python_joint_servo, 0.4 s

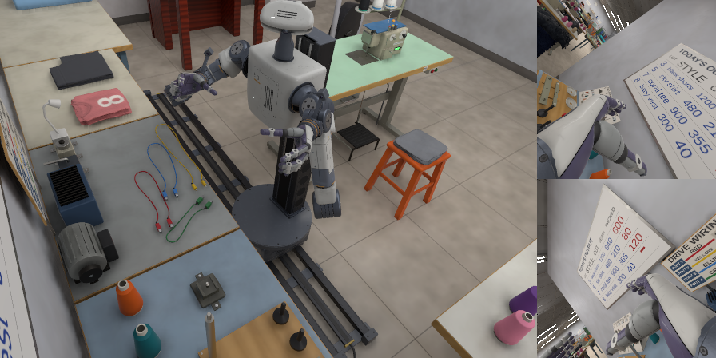R joints 50 29 -44 139 3 -46 129, 441 41 1217, 16 98 13, 90 -19 38, 96, tips 15 -12 123, 21 106 124, 4 106 125, -13 107 122, -28 104 102. L joints 31 44 30 143 23 -89 114, 449 432 1267, 96 -23 13, -24 -97 1, 96, tips 15 12 123, 21 -106 124, 4 -106 125, -13 -107 122, -28 -104 102. Torso joints 619. Base. Camera 925 939 1851, -48 -52 -71, -78 62 8
right.servo_j([0.877, 0.499, -0.774, 2.425, 0.058, -0.800, 2.248])
right.gripper.move(0.096)
right.move_thumb(0.015, -0.012, 0.123)
right.move_index(0.021, 0.106, 0.124)
right.move_middle(0.004, 0.106, 0.125)
right.move_ring(-0.013, 0.107, 0.122)
right.move_little(-0.028, 0.104, 0.102)
left.servo_j([0.533, 0.766, 0.522, 2.488, 0.406, -1.556, 1.989])
left.gripper.move(0.096)
left.move_thumb(0.015, 0.012, 0.123)
left.move_index(0.021, -0.106, 0.124)
left.move_middle(0.004, -0.106, 0.125)
left.move_ring(-0.013, -0.107, 0.122)
left.move_little(-0.028, -0.104, 0.102)
torso.move(0.619)
base.move(0.000, 0.000, 0.000)

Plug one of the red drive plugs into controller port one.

right.servo_j([0.875, 0.503, -0.771, 2.427, 0.060, -0.798, 2.249])
left.servo_j([0.537, 0.768, 0.517, 2.491, 0.403, -1.560, 1.993])
base.move(0.010, 0.113, 0.021)
